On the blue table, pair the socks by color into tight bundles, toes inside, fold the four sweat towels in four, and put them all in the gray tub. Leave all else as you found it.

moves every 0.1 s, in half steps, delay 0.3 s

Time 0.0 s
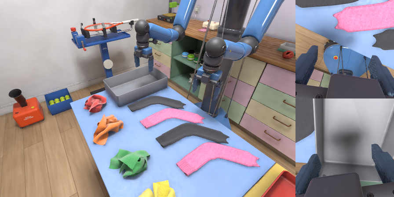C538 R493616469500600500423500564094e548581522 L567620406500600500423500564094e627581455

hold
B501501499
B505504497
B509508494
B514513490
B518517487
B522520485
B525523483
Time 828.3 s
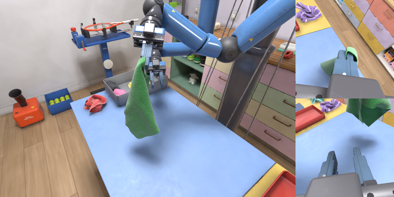C538 R508604401506536407400500493031e576584486 L498557359485553417401489510002e577563401

R470494462499488499500
R474492458499488499500
R475492457500488500500
R478492457499488501500
R482494464499490501500
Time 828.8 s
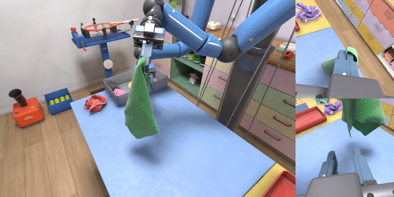C538 R497602389518534408402500481028e559582478 L498557359485553417401489510002e577563401

R488496472500494500500
R494498486500496500500
hold
hold
R500498500
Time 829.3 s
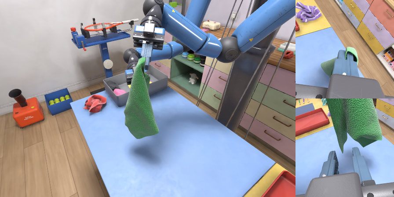C538 R493601381525534409404500473028e549579471 L498557358485553417401489510002e577563401

hold
hold
hold
hold
hold
hold
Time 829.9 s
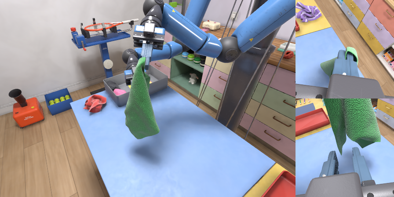C538 R493601380526534410404500472028e548579471 L498557359485553417401489510002e577563401

hold
hold
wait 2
R501502499496502501500
R504504496490502502497
R506506494486502503500
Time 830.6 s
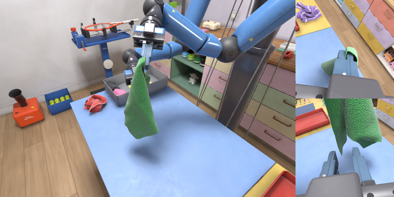C538 R493601380526534409404500472028e549579471 L498557359485553417401489510002e577563401

R506506494485502505500
R507508493485504505500
R508508491483504503500
R508506491483502503500
R507506490486502503500
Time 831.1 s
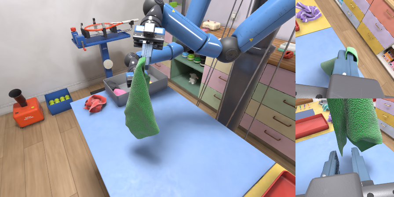C538 R494602379523524406403494475025e551580472 L498557359485553417401489510002e577563401

R507506490492502503500
R508504489496502501500
R508502486
R507504481
R505502477
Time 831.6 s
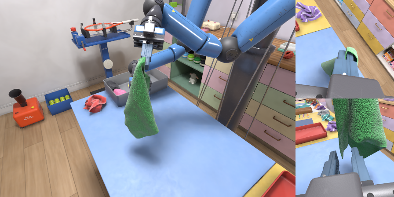C538 R496604376520513403403488478025e552580472 L498557359485553417401489510002e577563401

R504502476
R504502479
R503500483
R503500491
hold
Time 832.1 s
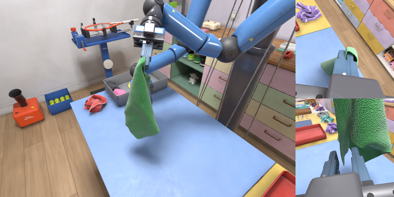C538 R498605370520513403403488478025e551579470 L498557359485553417401489510002e577563401

hold
R500498500
hold
hold
hold
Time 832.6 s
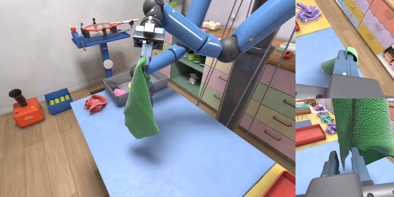C538 R498605369520513403403488478025e551579469 L498557359485553417401489510002e577563401

hold
hold
hold
hold
hold
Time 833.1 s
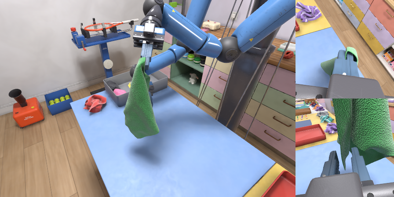C538 R498605369520513403403488478025e551579469 L498557359485553417401489510002e577563401

hold
R500500500499500501474
hold
hold
hold
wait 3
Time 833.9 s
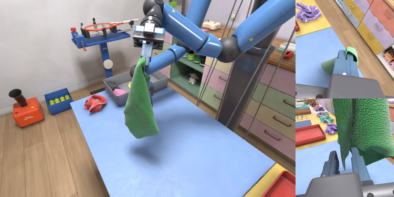C538 R498605369520512403403488478006e551579469 L498557359485553417401489510002e577563401

hold
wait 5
R501498504501502501500 L503500500503502506500
R500494508501504504500 L504500501506506511500
R500492511500506508500 L507500501509508514500
R499494513502506510500 L508500500509508517500
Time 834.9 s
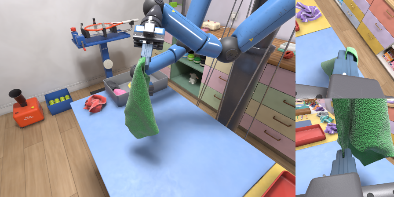C538 R498605369519513403403487479002e551579469 L498557359484554417401487511002e578563401

R500494514503506511500 L508500500510510518500
R500492514503506511500 L508502500510510518500
R497492514502508513500 L510502501510510521500
R499492516503508514500 L509502503510512521500
R500492517503508514500 L509502503512512520500
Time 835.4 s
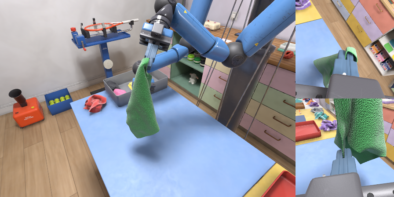C538 R498603373513517402404479484002e557581473 L500558359468557424406470517002e585569399

R500492517503508514500 L510502501513512521500
R499490516503508514500 L513502501512512520500
R499490516503510514500 L511502503512510520500
R502490516503508514500 L510504501514512517500
R502488516506508514500 L511504503514514514500
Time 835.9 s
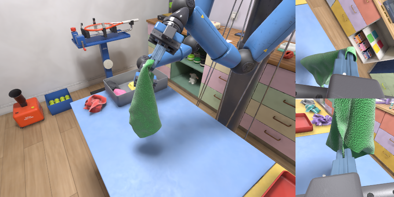C538 R497601378501521402407465491002e563583477 L503558359447557437417449523002e595575396

R500488517509508514500 L514504503516514512500
R500488517509508517500 L514504503519512512500
R502488518509508517500 L514504503519512512500
R502486518509508517500 L516506504517514514500
R502486518509508517500 L516506504517514514500
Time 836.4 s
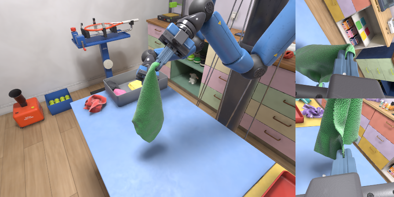C538 R497598382490527404412452495002e570584482 L506560360433558453428435523002e604579393

R503486517509508517500 L516504504519514512500
R503488517509508517500 L514504505519514512500
R502488518509508517500 L514506505519514512500
R502488518510508515500 L516506504517514511500
R503486517512506514500 L516506504519514510500
